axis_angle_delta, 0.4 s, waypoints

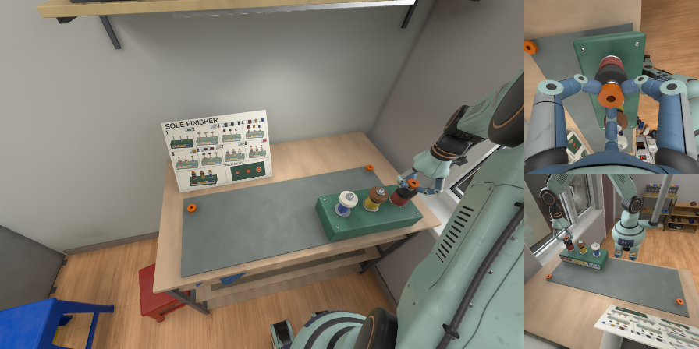R 346 -384 988, 0 1 -100, -80 60 0, 30, tips 0 -23 132, 19 11 132, -21 11 133. Base. Camera 47 194 1534, 63 -13 -76, -21 -98 0

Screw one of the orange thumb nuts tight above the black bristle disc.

position: 0.1 0.0 0.1; rotation: -0.06 0.10 -0.99 1.0; gripper: 4.2; thumb: 0.0 -0.7 0.0; index: 0.6 0.4 0.0; middle: -0.5 0.3 0.0
base: 0.0 0.0 0.0
